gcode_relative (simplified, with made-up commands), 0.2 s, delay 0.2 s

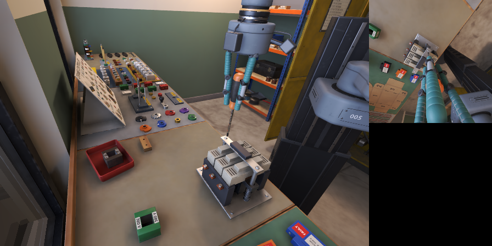R 246 -335 1126, -2 -1 -100, -81 -58 2, 28. Base. Camera 732 -283 1345, -78 -32 -54, -41 91 4

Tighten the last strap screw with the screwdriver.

G91 G1 X0.2 Y-0.7 Z0.2 A0.3 B0.5 C25.5 S19.0
